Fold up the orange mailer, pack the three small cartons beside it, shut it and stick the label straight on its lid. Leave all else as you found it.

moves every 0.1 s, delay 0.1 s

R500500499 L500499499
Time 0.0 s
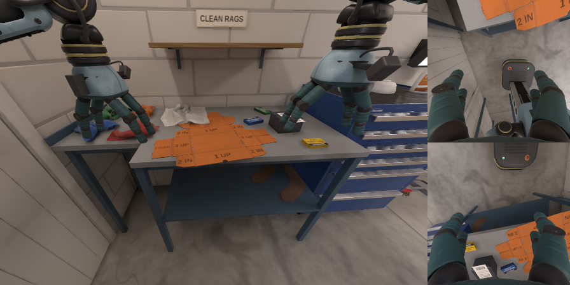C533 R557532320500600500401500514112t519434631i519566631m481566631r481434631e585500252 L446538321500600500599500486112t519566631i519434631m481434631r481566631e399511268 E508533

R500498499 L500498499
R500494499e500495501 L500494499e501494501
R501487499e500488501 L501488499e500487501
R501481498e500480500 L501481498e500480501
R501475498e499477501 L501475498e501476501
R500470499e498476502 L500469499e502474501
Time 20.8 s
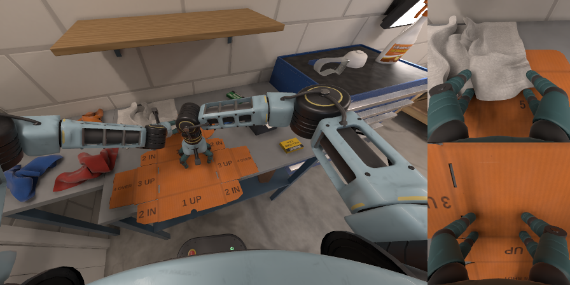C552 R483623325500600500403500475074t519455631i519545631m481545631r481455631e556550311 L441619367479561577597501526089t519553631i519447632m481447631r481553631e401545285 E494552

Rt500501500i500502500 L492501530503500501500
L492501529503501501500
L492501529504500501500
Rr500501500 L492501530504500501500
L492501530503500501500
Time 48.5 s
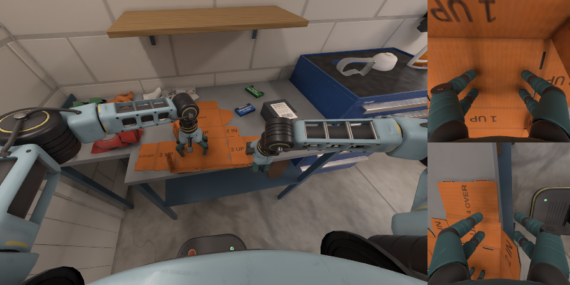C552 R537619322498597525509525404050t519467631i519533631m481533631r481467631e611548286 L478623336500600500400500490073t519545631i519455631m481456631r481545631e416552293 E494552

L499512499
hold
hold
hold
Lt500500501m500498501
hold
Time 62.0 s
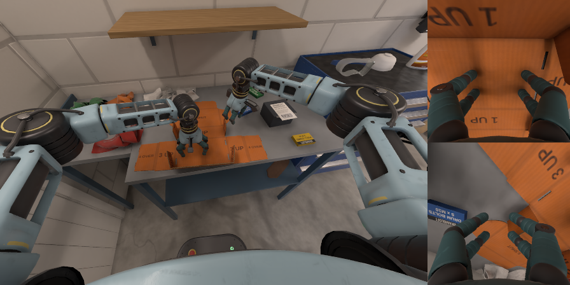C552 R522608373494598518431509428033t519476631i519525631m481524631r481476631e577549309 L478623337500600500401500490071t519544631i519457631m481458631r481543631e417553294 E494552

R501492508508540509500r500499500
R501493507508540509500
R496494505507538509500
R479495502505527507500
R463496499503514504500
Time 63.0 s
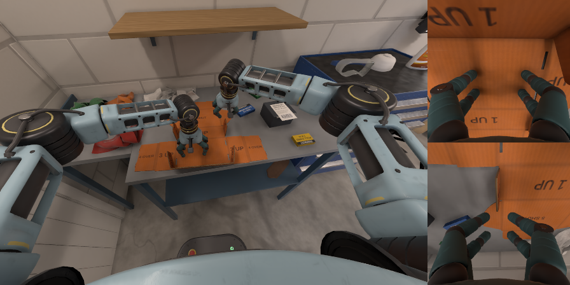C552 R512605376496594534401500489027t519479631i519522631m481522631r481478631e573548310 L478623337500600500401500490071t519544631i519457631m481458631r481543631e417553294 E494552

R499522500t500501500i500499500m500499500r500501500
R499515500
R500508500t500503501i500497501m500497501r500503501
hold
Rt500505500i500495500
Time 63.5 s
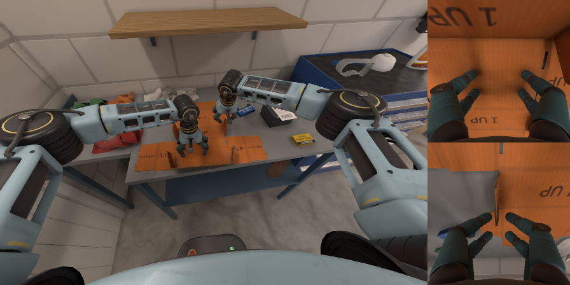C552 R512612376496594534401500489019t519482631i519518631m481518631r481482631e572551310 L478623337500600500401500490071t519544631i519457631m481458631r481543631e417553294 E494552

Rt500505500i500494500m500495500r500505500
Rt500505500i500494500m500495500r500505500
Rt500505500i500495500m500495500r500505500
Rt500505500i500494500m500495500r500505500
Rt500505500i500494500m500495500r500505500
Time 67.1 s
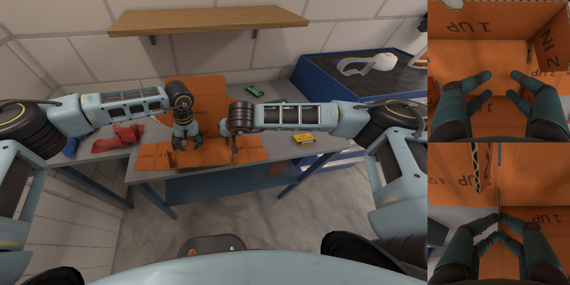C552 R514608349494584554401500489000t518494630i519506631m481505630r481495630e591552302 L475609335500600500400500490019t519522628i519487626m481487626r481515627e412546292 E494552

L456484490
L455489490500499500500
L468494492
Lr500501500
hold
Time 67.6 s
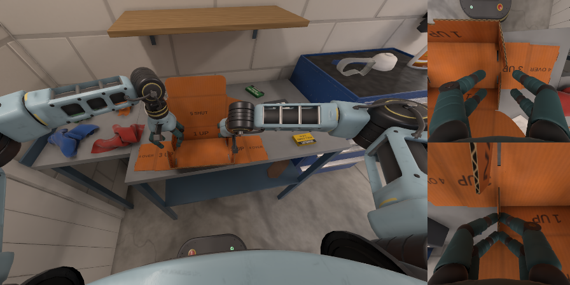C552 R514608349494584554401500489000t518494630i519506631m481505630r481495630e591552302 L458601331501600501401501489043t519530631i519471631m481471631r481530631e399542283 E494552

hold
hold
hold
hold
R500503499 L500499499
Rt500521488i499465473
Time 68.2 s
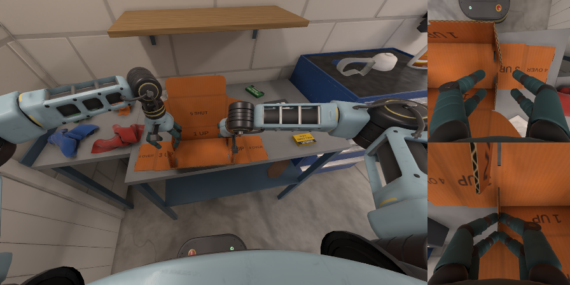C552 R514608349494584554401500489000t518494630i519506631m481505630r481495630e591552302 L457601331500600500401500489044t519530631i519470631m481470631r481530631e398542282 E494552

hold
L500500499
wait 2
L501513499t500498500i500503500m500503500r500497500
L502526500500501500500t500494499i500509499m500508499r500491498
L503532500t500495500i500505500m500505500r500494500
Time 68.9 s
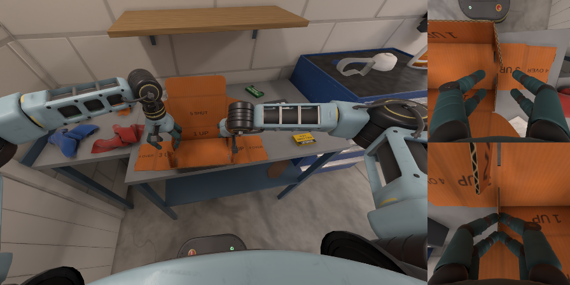C552 R514608349494584554401500489000t518494630i519506631m481505630r481495630e591552302 L457604331500600500401500489042t519529631i519471631m481471631r481529631e398543283 E494552

L503530501t500495500i500504500m500504500r500496500
L503526500500500500500t500496499i500506499m500506499r500494499
L503523499t500499500i500501500m500500501r500499500
Rt501521488i499464473 L502515499m500500501
Lm500499501
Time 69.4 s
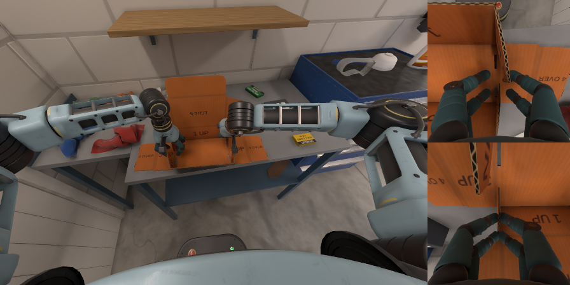C552 R514608349494584554401500489000t518494630i519506631m481505630r481495630e591552302 L459616331500600500400500490028t519523631i519478631m481478631r481521631e400549284 E494552

Lr500502500
Ri499464472
Ri499464472 Lt500495500i500504500m500506499r500496500
Ri499464472
Ri499464472 Lt500495500i500504500m500506500
Ri499464472 Lt500495500i500504500m500505500r500496500
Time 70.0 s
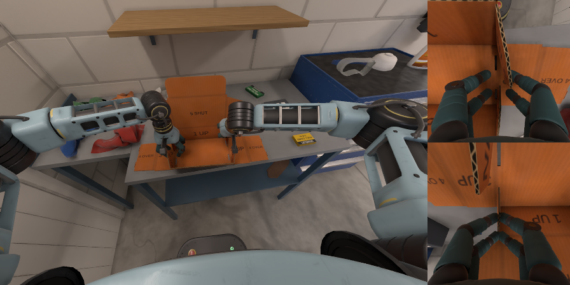C552 R514608349494584554401500489000t518494630i519506631m481505630r481495630e591552302 L459617331500600500400500490023t519519631i519480631m481481631r481520631e400549284 E494552

Ri499464472 Lt500495500i500504500m500504500r500496500
Ri499464472 Lt500495500i500504500m500505500r500496500
Ri499464472 Lt500495500i500504500m500505500r500496500
Ri499464472 Lt500495500i500504500m500505500r500496500
Ri499464472 Lt500495500i500504500m500505500r500496500
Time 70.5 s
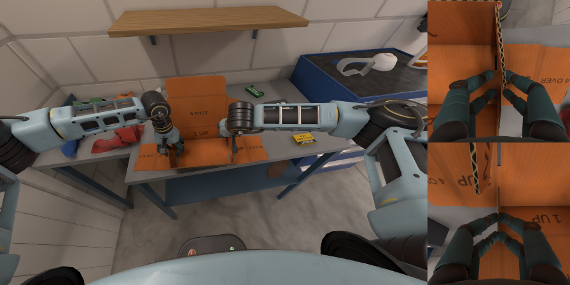C552 R514608349494584554401500489000t518494630i519506631m481505630r481495630e591552302 L459617331500600500400500490011t519512631i519486631m481488631r481514631e400549284 E494552

Ri499464472 Lt500495500i500504500m500505500r500496500
Ri499464472 Lt500495500i500504500m500505500r500496500
Ri499464472 Lt500495500i500504500m500504500r500496500
Ri499464472 Lt500499500i500504500m500501500r500498500
Ri499464472 Lt500497498i500505498m500505498r500495498
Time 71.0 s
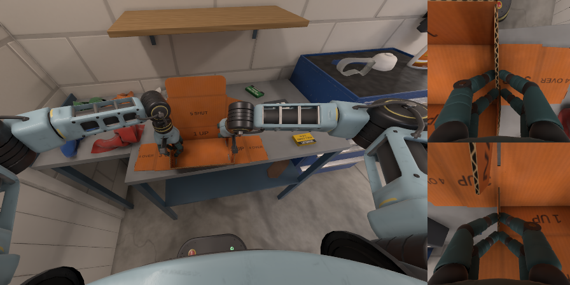C552 R514608349494584554401500489000t518494630i519506631m481505630r481495630e591552302 L459617331500600500400500490000t519506632i519490631m481493631r481510631e400549284 E494552

Ri499464472 L500502501t500492495i500512494m500512493r500488494
Ri499464472 L501505502t500487493i500517490m500519489r500482490
Ri499464472 L501507503i500517491r500482491
Ri499464472 L500510504i500517491m500517491
Ri499464472 L500512505
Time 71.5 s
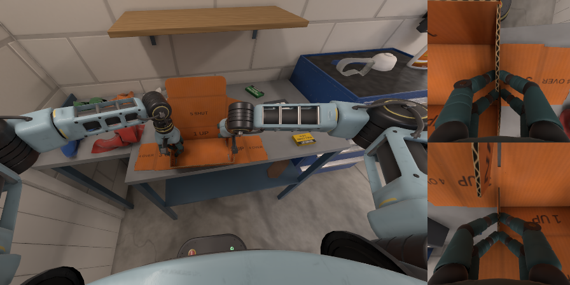C552 R514608349494584554401500489000t519494630i519506631m481505630r481495630e591552303 L459618332500600500400500490000t518505630i519492630m481495630r481509630e400550285 E494552

Ri499464472 L499515505
Ri499464472 L499516504
Rt500521489i499464472 L499518502
Ri499464472 L499516501
Rt500521488i499464471
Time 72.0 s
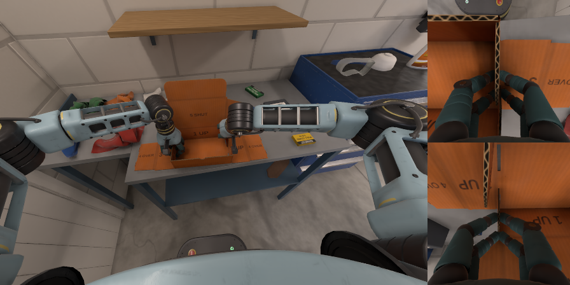C552 R514609349494584554401500489000t519494630i519506631m481505630r481496630e591553303 L459622334500600500401500490000t518505630i519492630m481495630r481509630e402552286 E494552

Ri499464472
Ri499464472
Ri499464472
Ri499464472
Ri499464472
Ri499464472
Rt500522486i499462469m500467474r500532475 Lt500483490i500526484m500526483r500474484
Lt500477485i500534476m500533475r500466476
Rt500512494i499478487m500481489r500518489 Li500534475m500534474r500465475
Rt500500501i500500501m500501500r500499500 Lt500477485i500534475
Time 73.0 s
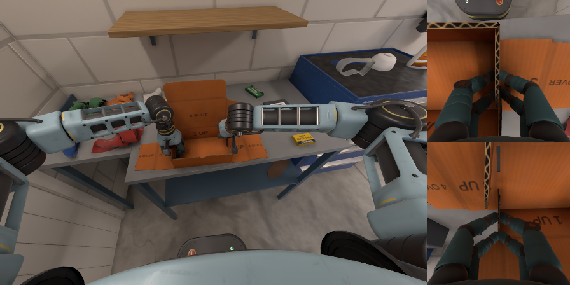C552 R514609350494584555401500489000t519494630i519506631m481505630r481496630e591553303 L459623334500600500401500490000t518504629i519492630m481496629r481508630e402552286 E494552

Rt500498500i500502500m500502500r500498500
Rt500496500i500504500m500504500r500496500
Rt500490499i500510499m500510500r500490500
Rt500487500i500512499m500511501r500488501
Rt500491500i500509500
hold
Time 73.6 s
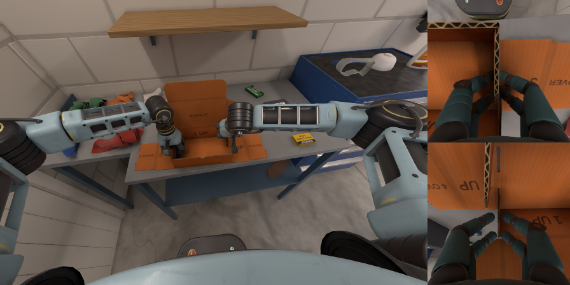C552 R514609350494584554401500489016t519484631i519516631m481514631r481486630e590553303 L459623334500600501401500490000t518504629i519492630m481496629r481508630e402552286 E494552

Rm500503500r500497500
hold
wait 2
R502493499498500500500 L499509499501500500500
R505481498495500500500 L499508498505500501500
R511478497490500499500 L499507498509500501500
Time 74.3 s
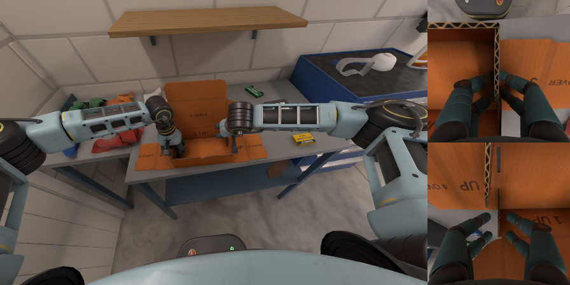C552 R514608349494584553401500489024t519480631i519520631m481520631r481480631e591552303 L459623334500600501401500490000t518504629i519492630m481496629r481508630e401552286 E494552

R516485496485500498500 L499507497512500502500
R520494495481500497500 L499507497510500501500
R521499494480499498500 L499508498507500501500
R522501494479499498500
R523501494479500498500 L498508498502500501500
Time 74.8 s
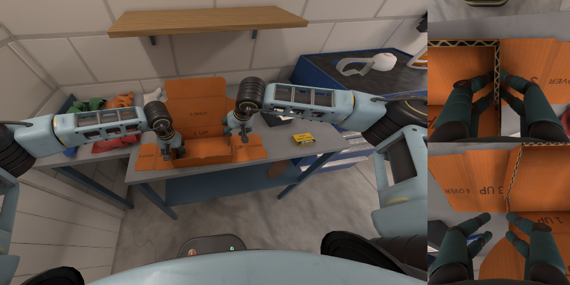C552 R522603347497594533401500489024t519480631i519520631m481520631r481480631e594549301 L459622334499599513401500490000t519504629i519492629m481496630r481508630e399551284 E494552

R522503494479500497500
R519506494480499497500
R511515494485499498500
R499527494491500499500
R484529494
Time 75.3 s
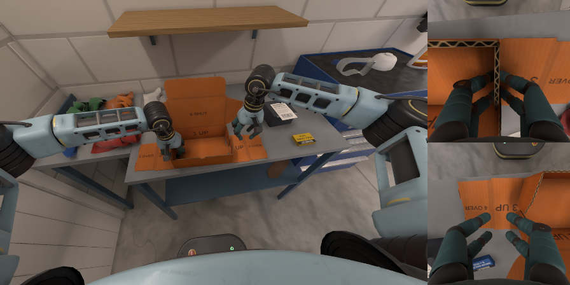C552 R531605343499600502401500488024t519480631i519520631m481520631r481480631e595550300 L459622334499599514400500490000t519504629i519492629m481496630r481508630e398551284 E494552

R470520494e480505511
R469509495
R480502497
R503499500501498497500
R528497504502496493500
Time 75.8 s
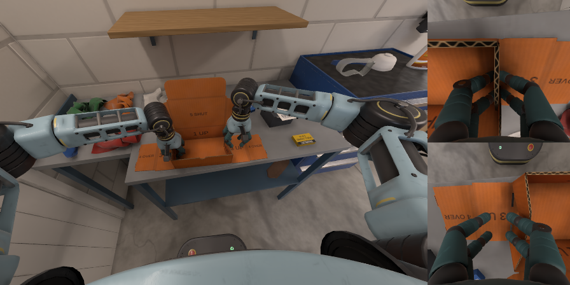C552 R522614341500600499401500489024t519480631i519520631m481520631r481480631e588553304 L459622334499599514401500490000t519504629i519492629m481496630r481508630e399551284 E494552

R545495508503493490500
R553493509503492488500
R555493510503492487500
R556493509503492486500
R556493510504492486500
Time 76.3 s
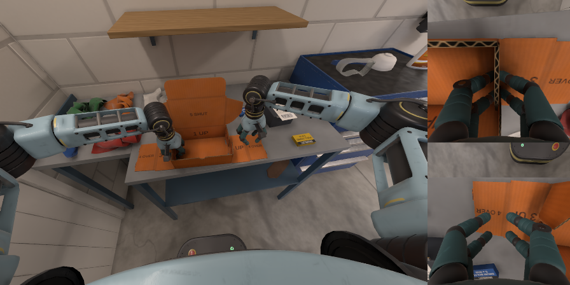C552 R540612345514599504403514479024t519479631i519520631m481520631r481480631e595551300 L459622334499599514401500490000t519504629i519492629m481496630r481508630e398551284 E494552

R555494509504492486500
R555494509503492486500
R555493509503492486500
R545494507502493489500
R526496504502496493500
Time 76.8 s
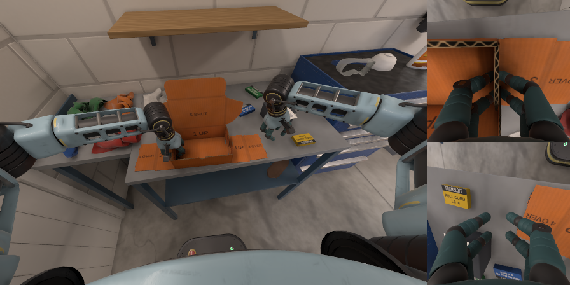C552 R566609349533594512412535469024t519479631i519520631m481520631r481480631e605549293 L459622334499599514400500490000t519504629i519492629m481496630r481508630e398551284 E494552

hold
hold
hold
hold
hold
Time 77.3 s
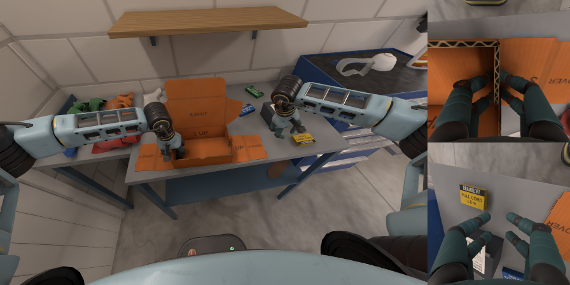C552 R573608351538591515415541466024t519479631i519520631m481520631r481480631e607548290 L459622334499599514400500490000t519504629i519492629m481496630r481508630e398551284 E494552

Rt500498501i500502501m500503501r500497501
Rt500487503i500513503m500514503r500486503
Rt500472504i500530504m500530504r500470504
Rt500462500i500539500m500538500r500460500
Rt500470498i500535497m500534497r500466497
Rt500480496
Rr500490497
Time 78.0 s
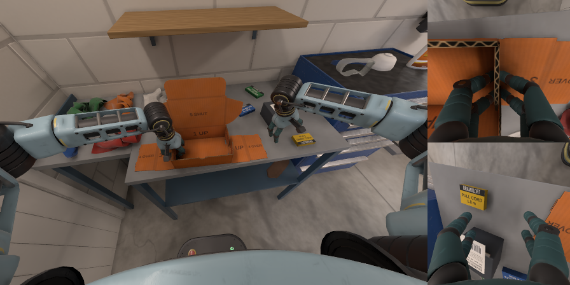C552 R573608351538591515415541466097t519443634i519555634m481555634r481444634e607548290 L459622334499599514400500490000t519504629i519492629m481496630r481508630e398551284 E494552

Rt500496499
Li500533476
R499507500
R499521500e498503502 Le500504500
R498527499
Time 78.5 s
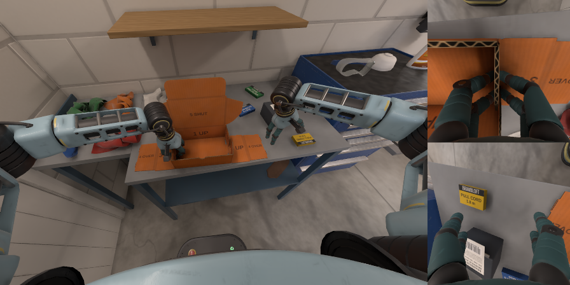C552 R573610351538591515415541466112t519434631i519566632m481565631r481435631e607549290 L459622334499599514400500490000t519504629i519492629m481496630r481508630e398551284 E494552

R495524499
R492515498
R490507498
R490502498
Ri500503498
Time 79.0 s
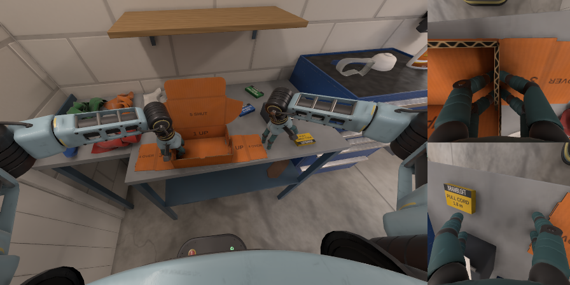C552 R570617351538591514415540466112t519434631i519562633m481565631r481435631e605550292 L459622334499599514401500490000t519504629i519492629m481496630r481508630e398551284 E494552

R498503500500500504500i500505497m500503499
R502507501500500512500i500507497
R504508500501499517500i500506498m500507498
R504507499505499518500i500505498m500508497
R503505497510499517500m500509497
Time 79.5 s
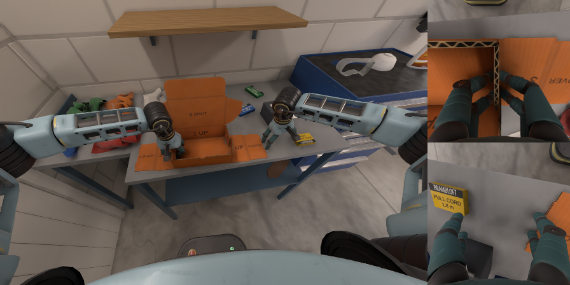C552 R571619351524596515410527465112t519434631i519565631m481562633r481434631e608551289 L459622334499599514401500490000t519504629i519492629m481496630r481508630e398551284 E494552

R501502495515499515500m500509496
R500500493515504510500m500510496
R498499490510512505500m500511495
R497499489504519502500i500501500m500511495
R496499488501522501500m500511495
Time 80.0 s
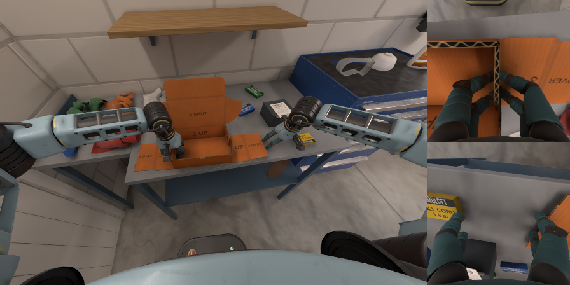C552 R571620348509595530404517477112t519434631i519566631m481563632r481434631e617553277 L459622334499599514400500490000t519504629i519492629m481496630r481508630e398551284 E494552

R496498487501523500500
R497497487500523500500m500509496
R497496487500523500500m500508496
R497495487500523500500i500510497m500507497
R497495489497521500500i500511496m500505498
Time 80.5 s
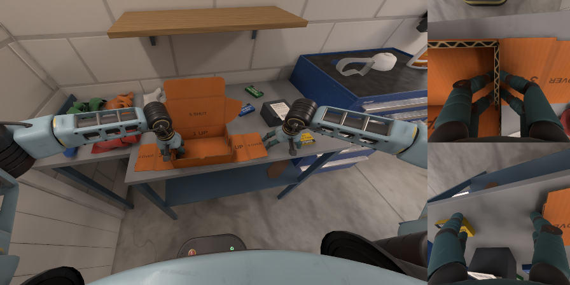C552 R572619343519595526402516512110t519434631i519560633m481570629r481434631e616553278 L459622334499599514400500490000t519504629i519492629m481496630r481508630e398551284 E494552

R497495493493516501500i500513495m500501500
R496495498487510503500i500514494m500494503e491494515
R496495501482505505500i500515493m500493503e488494518
R495494504482498505500i500516492e487496518
R494493507486491504500i500517492m500496501
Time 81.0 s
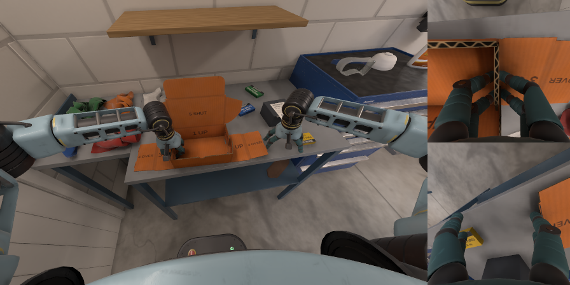C552 R572617340520598505405518528110t519434631i519560634m481569630r481434631e613551282 L459622334499599514401500490000t519504629i519492629m481496630r481508630e398551284 E494552

R492492509492485502500i500519491m500498501
R491490511496481501500i500519491
R490491510499479502500i500520491
R490492508500481505500i500520490
R489495505500485510500i500520490
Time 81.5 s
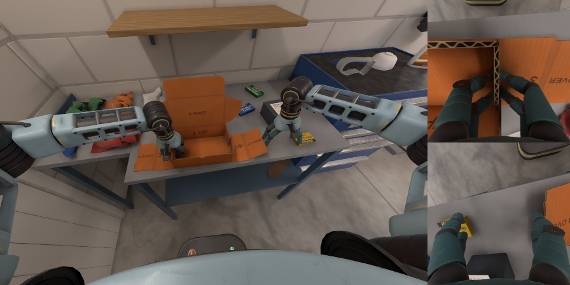C552 R570613345516599499401516501112t519434631i519563632m481566631r481434631e610550287 L459622334499599514401500490000t519504629i519492629m481496630r481508630e398551284 E494552

R490498502499489516500i500520490
R490501499500493520500i500513493
R487502497501497521500i500507497
R483502495506499518500i500502499
R481503494513499512500i500497502
